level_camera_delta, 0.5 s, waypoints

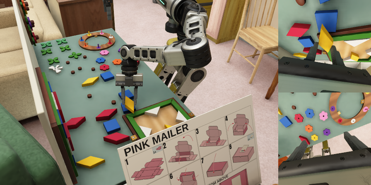R -173 480 1230, 0 100 0, -26 0 97, 110. L -39 653 697, -1 90 -44, 100 1 -1, 38. Base. Camera 731, 0 65 76, 100 0 0

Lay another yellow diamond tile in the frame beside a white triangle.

R500500500500500500500 L602508453500448500490 B500500500
